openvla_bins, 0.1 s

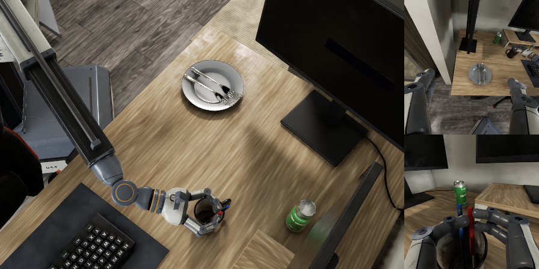R 45 205 1108, 96 25 14, -14 84 -52, 4, tips 0 -12 129, 12 9 130, -12 9 130. L -36 -560 1200, 51 80 32, -62 60 -51, 126, tips 0 75 145, 12 -74 147, -12 -74 147. Camera 1182, 6 -48 -87

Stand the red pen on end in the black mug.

128 128 128 128 128 128 0 128 127 129 128 130 129 128 129 129 128 128 128 128 128 128 255 128 128 128 128 128 128 128 128 128
